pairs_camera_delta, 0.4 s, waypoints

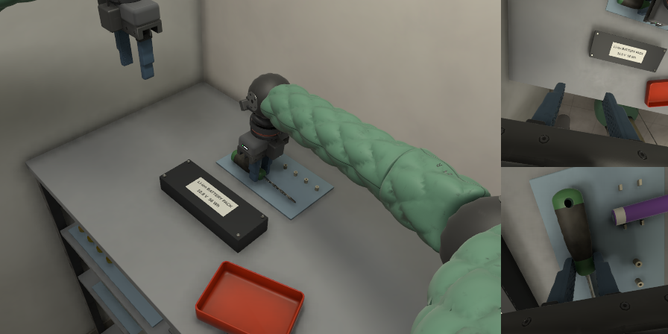R 21 11 999, -9 71 70, 73 -43 53, 25. L -200 -180 777, -4 74 67, 72 49 -50, 52. Base. Camera 698, 4 -74 -67

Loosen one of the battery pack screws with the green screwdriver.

R: position x=-27 y=-52 z=-51 rotation rx=+10.7 ry=+4.4 rz=+5.9 grip=-25 | L: position x=+0 y=+1 z=+1 rotation rx=-1.0 ry=+17.1 rz=+15.5 | base forward=+0 left=+0 turn_left=+0.0
